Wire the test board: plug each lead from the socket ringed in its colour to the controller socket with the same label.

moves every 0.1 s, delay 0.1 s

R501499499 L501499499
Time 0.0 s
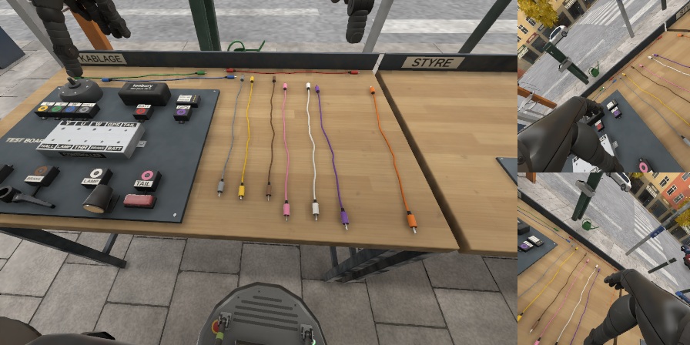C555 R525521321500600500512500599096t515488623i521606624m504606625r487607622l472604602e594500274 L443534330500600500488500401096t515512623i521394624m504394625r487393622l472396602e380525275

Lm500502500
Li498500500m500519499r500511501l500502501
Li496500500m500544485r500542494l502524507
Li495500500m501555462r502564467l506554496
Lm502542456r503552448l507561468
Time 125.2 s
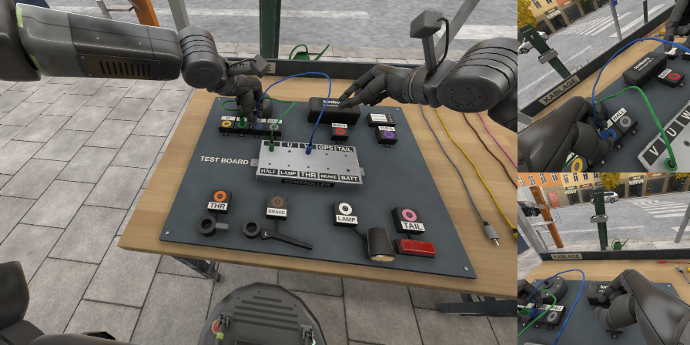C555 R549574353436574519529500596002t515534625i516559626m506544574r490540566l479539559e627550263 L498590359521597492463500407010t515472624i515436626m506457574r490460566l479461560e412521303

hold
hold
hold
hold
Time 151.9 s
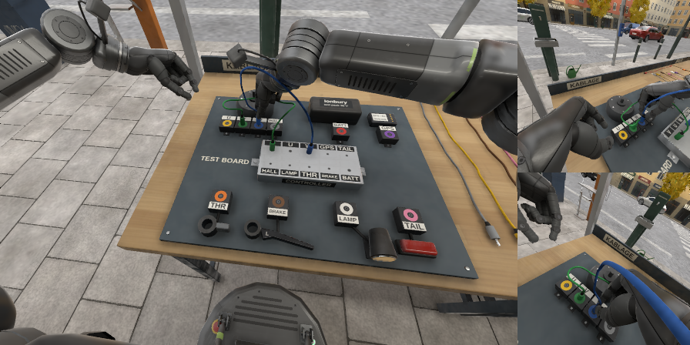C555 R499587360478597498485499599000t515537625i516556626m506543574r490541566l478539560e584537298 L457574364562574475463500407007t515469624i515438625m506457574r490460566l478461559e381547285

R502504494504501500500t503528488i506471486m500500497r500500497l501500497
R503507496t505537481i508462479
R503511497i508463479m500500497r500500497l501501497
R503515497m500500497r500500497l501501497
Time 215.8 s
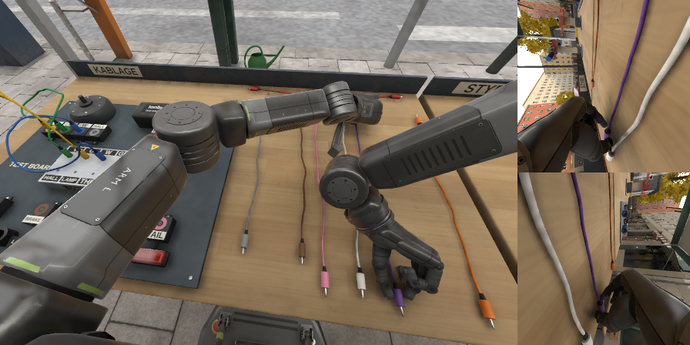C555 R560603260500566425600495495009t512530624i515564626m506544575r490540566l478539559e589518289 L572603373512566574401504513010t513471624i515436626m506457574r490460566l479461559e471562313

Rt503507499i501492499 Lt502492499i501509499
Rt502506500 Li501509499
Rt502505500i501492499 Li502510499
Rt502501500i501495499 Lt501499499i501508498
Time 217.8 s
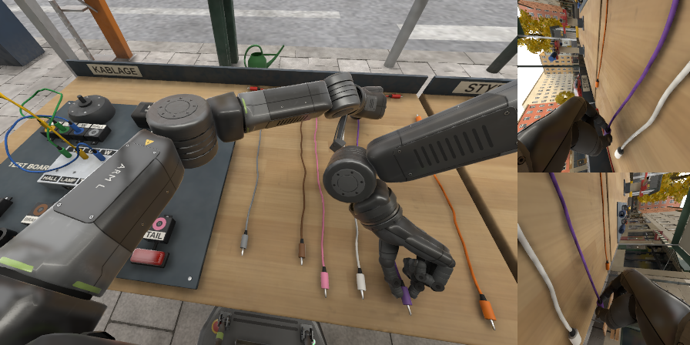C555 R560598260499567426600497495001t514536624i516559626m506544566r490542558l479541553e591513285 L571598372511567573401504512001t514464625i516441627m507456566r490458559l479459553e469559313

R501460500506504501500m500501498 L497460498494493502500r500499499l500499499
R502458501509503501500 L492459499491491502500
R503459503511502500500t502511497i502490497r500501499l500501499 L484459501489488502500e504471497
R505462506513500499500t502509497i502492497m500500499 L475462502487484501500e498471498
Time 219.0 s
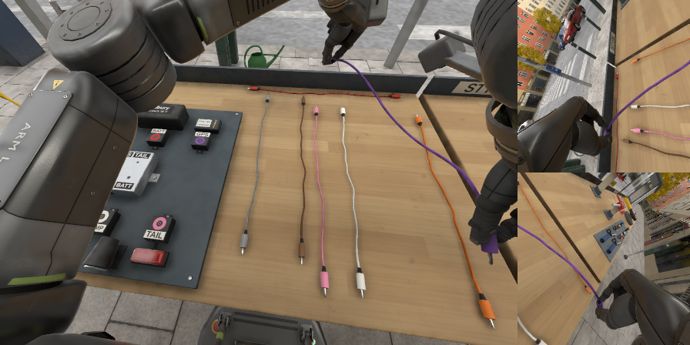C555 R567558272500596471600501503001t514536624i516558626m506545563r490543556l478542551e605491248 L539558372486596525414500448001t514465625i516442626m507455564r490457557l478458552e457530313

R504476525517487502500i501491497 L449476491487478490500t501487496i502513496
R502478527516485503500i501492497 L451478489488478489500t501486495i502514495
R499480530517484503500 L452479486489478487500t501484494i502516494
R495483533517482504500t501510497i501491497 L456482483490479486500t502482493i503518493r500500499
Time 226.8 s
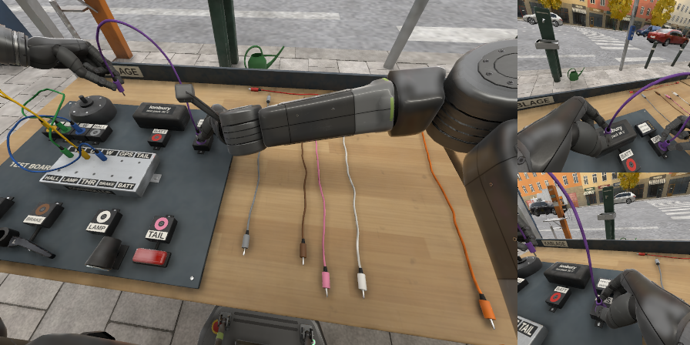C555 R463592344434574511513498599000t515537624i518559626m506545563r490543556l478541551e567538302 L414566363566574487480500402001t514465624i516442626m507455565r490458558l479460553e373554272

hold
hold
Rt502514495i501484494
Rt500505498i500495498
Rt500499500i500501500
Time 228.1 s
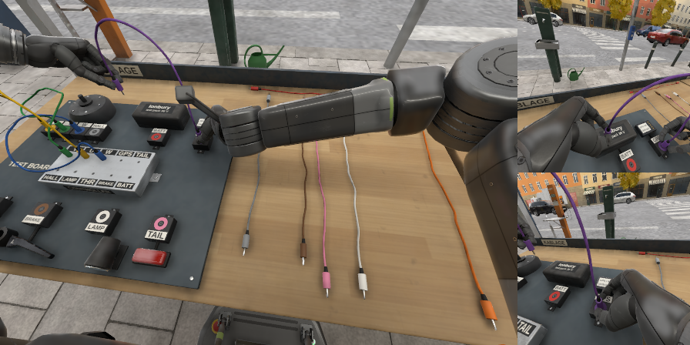C555 R463593344434574511513498599007t515532624i517563626m506545564r490542557l478541552e567538302 L414566363566574487480500402001t514465624i516442626m507455565r490458558l479460553e373554271

R499496499498500491500m500500502r500499506l501499505
R497494500497499483500m500500502
R496492500497499478500i499500500m500500502r500499505l500501503e469477496
R497493500497500477500m500501503r500500502l500500502e470491498
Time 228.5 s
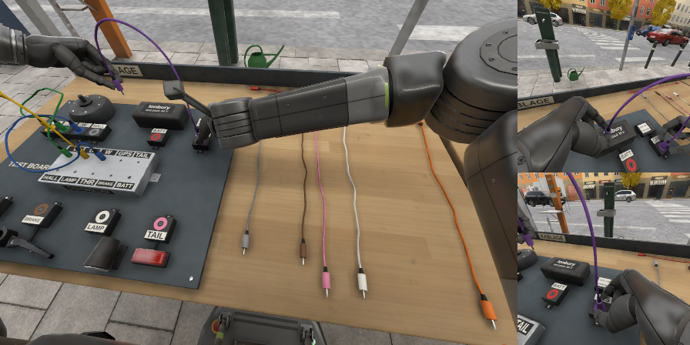C555 R462592344443582508512498599010t515529624i516565625m506544569r490540563l479539557e562532301 L414566363566574487480500402001t514465624i516442626m507455565r490458558l479460553e373554271

R497493500496500476500m500500502r500500502e467503500
R497495499496500478500m500500502e468511501
R498496499497499486500m500500502
hold
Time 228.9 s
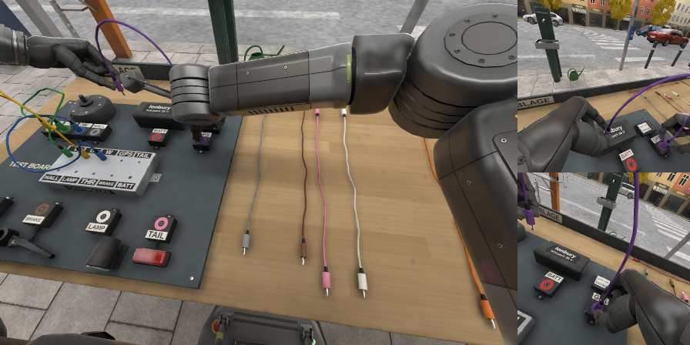C555 R462590344472596504512499599010t515529624i515565625m507544572r490540566l478539559e550532301 L414566363566574486480500402001t514465624i516442626m507455565r490458558l479460553e373554272

R501498499500500499500m500500502
hold
R501499499
hold
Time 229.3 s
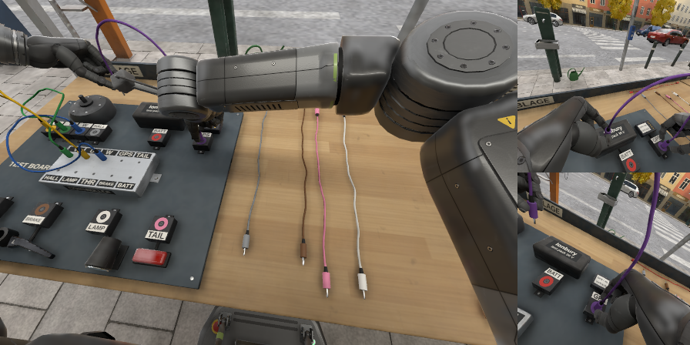C555 R462590344478597503511500599010t515529624i515565625m507544574r490540566l478539559e548532301 L414566363566574487480500402001t514465624i516442626m507455565r490458558l479460553e373554272

hold
R501500499
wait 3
Re499505501
Rt500502500i500498500
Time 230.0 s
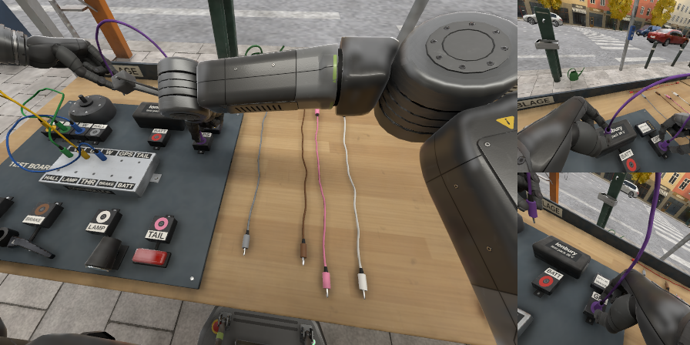C555 R462591344477597503511500599010t515529624i515565625m507544574r490540566l478539559e548533301 L414566363566574487480500402001t514465624i516442626m507455565r490458558l479460553e373554272

R501498499t500504500i500496500e499509502
Ri500496500e499510502
Rt500504500i500495500
Rt500503500i500495500e498510502
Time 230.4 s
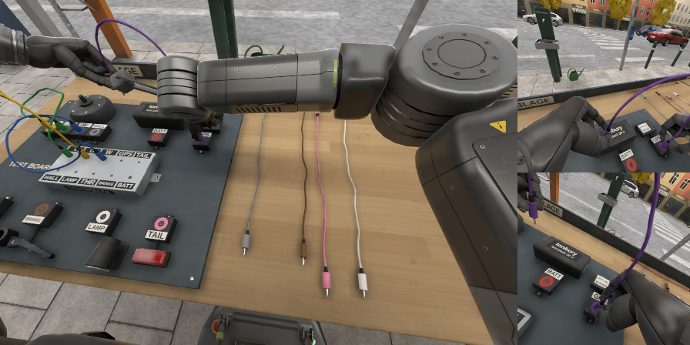C555 R462590344477597503511500599005t515532624i515562625m507544574r490540566l478539559e548536302 L414566363566574487480500402001t514465624i516442626m507455565r490458558l479460553e373554272

Rt500503500i500495500
R501500498t501500500i500498500e498512502
Rt502514495i503486494m500500499r500500498l500500499e499509501
R501501498500500499500t503528488i505473486m500500497r500500497l501500497e497509501
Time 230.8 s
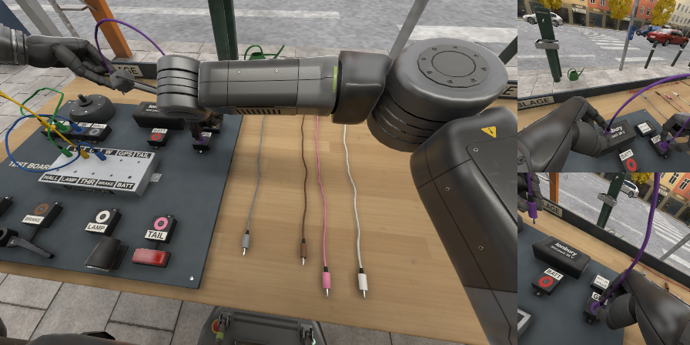C555 R462590344478597503511500599003t515534624i516559626m507544574r490540566l478539559e549539302 L414566363566574487480500402001t514465624i516442626m507455565r490458558l479460553e373554271

R501502498t505536481i508465479e497505500
R500503497m500500497r500500497e498504500
R501505497m500500497r500500497l501500498e499504500
R502508497500500500500m500500497l500500498
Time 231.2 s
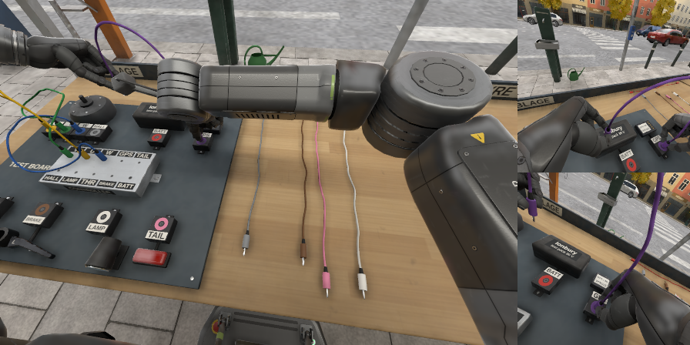C555 R462591344478598503511500599000t515537623i516557625m507544571r491540563l479539556e549541303 L414566363566574487480500402001t514465624i516442626m507455565r490458558l479460553e373554272

R502510497m500500497r500500497l500500498
R501511497m500500497l500500498
Rt504533483m500500497r499500497l500501498
hold
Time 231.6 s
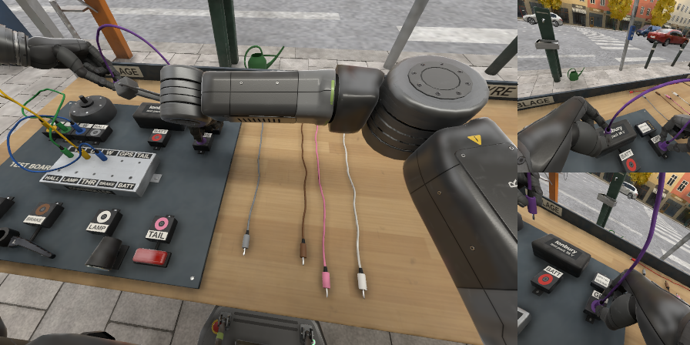C555 R462592345478597504512499599000t515537623i516558625m507544567r491540560l479539554e549542303 L414567363566574487480500402001t514465624i516442626m507455565r490458558l479460553e373554272

Rm500500497r500501498l500501498
hold
hold
R501504498500500500500m500501498r499501499l500501499
R501501498
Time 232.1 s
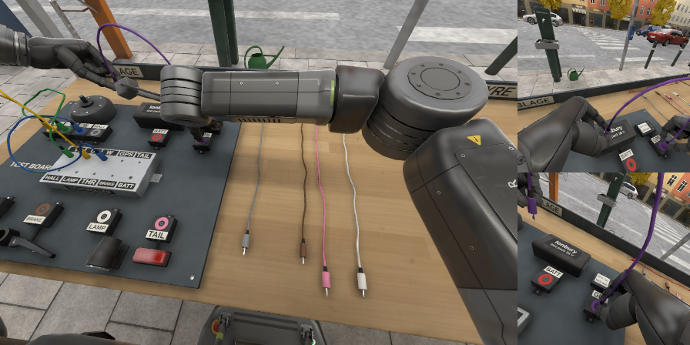C555 R462592345478597504512499599000t515537623i516558625m507544564r491541557l479541551e549543303 L414567364566574486480500402001t514465624i516442626m507455565r490458558l479460553e373554272

R501500498500500500500
R501499498r500502499
R501498498
hold
hold
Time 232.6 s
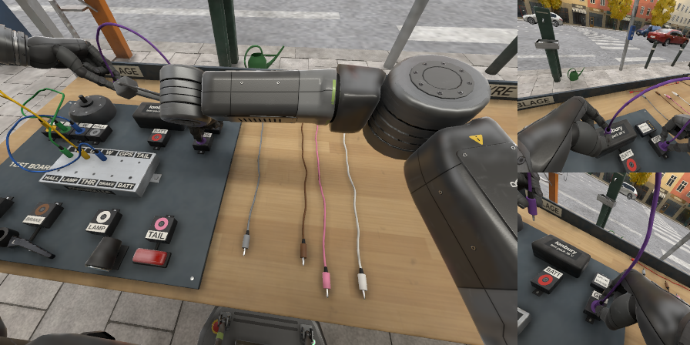C555 R462592344478597504512498599000t515537623i516558625m507545562r490543556l478541551e549542303 L414567363566574486480500402001t514465624i516442626m507455565r490458558l479460553e373554272

Rt502518493i504481492
Rt501500500i500499500
Rt500499500i499501500
Rt500498500i497501500
Rt500498500i499501499
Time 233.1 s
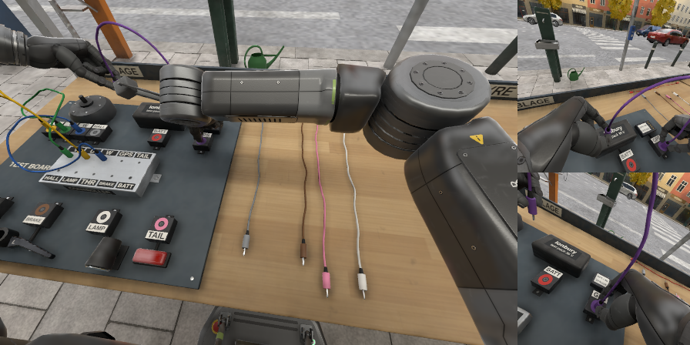C555 R462592344478597504512498599002t515536624i517560626m507545562r490543556l478541551e549542303 L414566363566574487480500402001t514465624i516442626m507455565r490458558l479460553e373554272

Rt500498500i499501499
hold
hold
R503495499t500496500i499503500m500500502r500499502l500499501 L501493497
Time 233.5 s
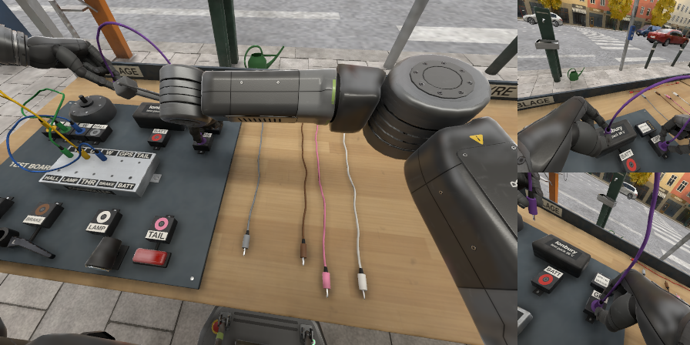C555 R462592344478597504512499599005t515533623i515562625m507545562r490543556l478541551e549542303 L414566363566574487480500402001t514465624i516442626m507455565r490458558l479460553e373554272

R508489499i500503500m500499507r500498506l501498505 L501482494500501500500
R514481498t500496501m500499505r500499504l500499504 L501473486501502500500
R519475496m499499507r500497504l501498504 L502471478501503500500
R519471494500500503500m499501504r500498504l500499504 L502474467500504500500
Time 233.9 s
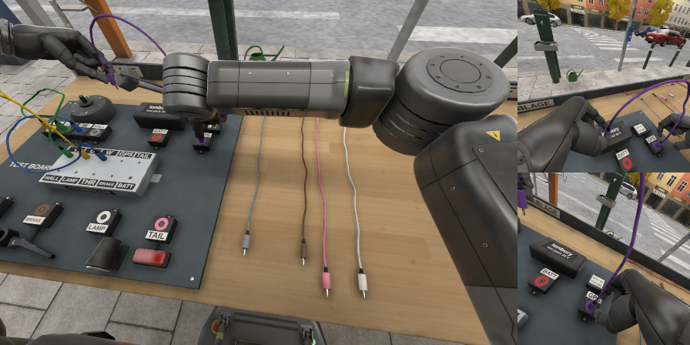C555 R466587344478597504512498599010t515529624i515565625m507544568r490541560l478540555e552540303 L414560360565574486478501402001t514464624i516441626m507455565r490458558l479460553e373553271

R518472492501499506500e526489498 L502480457500506500500
R513477490501498511500t500505500i500497500m500500504r500501504l500500503e530495498 L501489450500507500500m500500501l500500501
R507483488501497516500 L502497447500507500500t502490497i502509497l500499500
R500489486501496520500t500505500 L502505451500507500500t502489497i502510497m500500499r500499499l500499499
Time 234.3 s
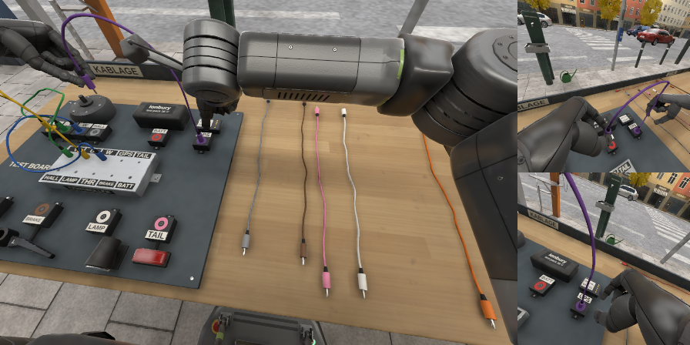C555 R471576341467594505510498600008t515531624i516564625m506544573r490540565l478539559e563536302 L415553342564575481471501404001t514464624i516442626m507455565r490458558l478460553e369551261

R496495485501496523500i500497500 L502512461500506500500t502488496i502512496r500499498
R494498485501496522500t501500500i499500500 L501521474500504500500t502487496i502513496m500500498
R494500488500496519500t501509497i501492498m500500499r500500499 L501528486t501488496i501512496m500500498l500500499
R496499491500497513500t500501500i500499500m500499500r500500501 L501532494500501500500t501492498i501508498
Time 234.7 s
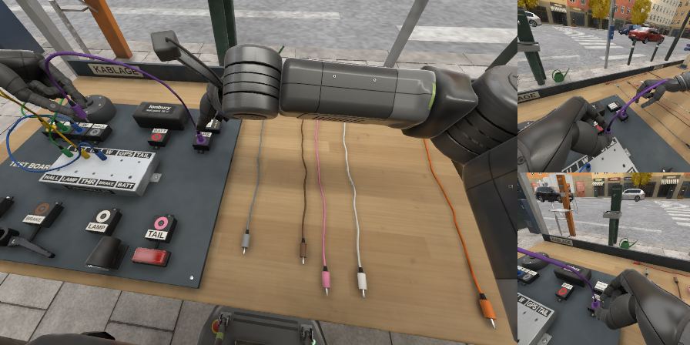C555 R468574335440580503505499600004t515534624i515562625m506544574r490540566l478539559e574545302 L415560328562575477464501407000t514464624i516442626m507455564r490457557l478459552e365549245

R498499495500499507500t500507498i501494498r500500499 L501534497t501493498i501507498m500500501l501500500
Rt502517493i503484493m500500497r500500498l501501498 L501534499r500501501l501500501
Rt500496501i500502501m500501500r499500500l501500500 L500532499m499500502
Rt500502499i500499500m500501500r499500500 L500528499r500501502l500501502
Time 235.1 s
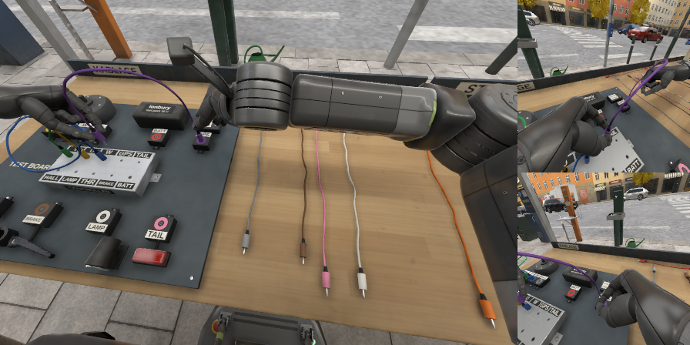C555 R467574334433574502503500600000t516543622i517553622m506543572r490540565l479539558e577551302 L415574327562575477464501407001t514464624i516441627m507455564r490458557l479459552e365548240

Rt500496501i499504501m500500497r500500497l500500497 L501524499
Rt499494502i499504502m500500501r500500501l500500501 L501517499
Ri499504502 L501507499
Rm500500502r500500502l500500502
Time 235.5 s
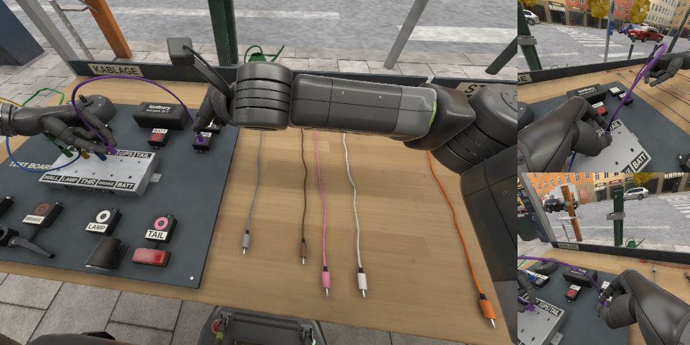C555 R467574333433574502503500600000t515537624i516558625m506544572r490540564l479539558e577551302 L415583327562575477464501407001t514464624i516441626m506455565r490458559l478460553e365548240

R501499499m500500501r500500501l500500501
hold
L501499499
L501502499
L501505499
L500506499
